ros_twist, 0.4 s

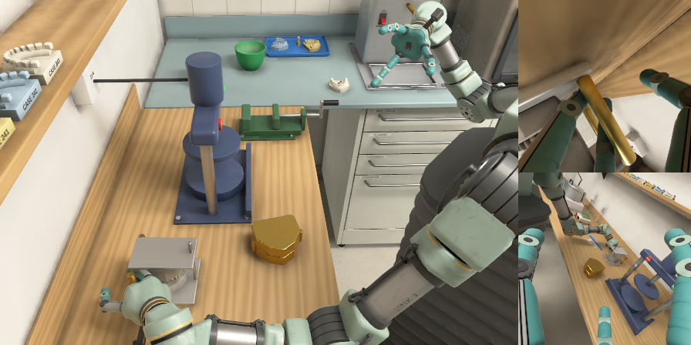R 408 -120 1215, -18 98 -10, 98 18 0, 142, tips 0 -82 147, 71 41 147, -71 41 147. L 560 581 913, 89 -15 -43, 20 98 6, 42, tips 0 54 146, 13 -12 155, -14 -7 155. Camera -2 766 1677, 52 -54 -66, -72 -69 -1

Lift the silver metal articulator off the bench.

right_twist: {linear: {x: 0.000, y: 0.000, z: 0.000}, angular: {x: 0.00, y: 0.00, z: 0.00}}
right_gripper: {position: 0.142}
right_thumb: {thumb_x: 0.000, thumb_y: 0.000, thumb_z: 0.000}
right_index: {index_x: 0.000, index_y: 0.000, index_z: 0.000}
right_middle: {middle_x: 0.000, middle_y: 0.000, middle_z: 0.000}
left_twist: {linear: {x: 0.016, y: 0.001, z: -0.007}, angular: {x: 0.00, y: 0.00, z: 0.00}}
left_gripper: {position: 0.043}
left_thumb: {thumb_x: 0.000, thumb_y: 0.000, thumb_z: 0.000}
left_index: {index_x: 0.000, index_y: 0.000, index_z: 0.000}
left_middle: {middle_x: 0.000, middle_y: 0.000, middle_z: 0.000}
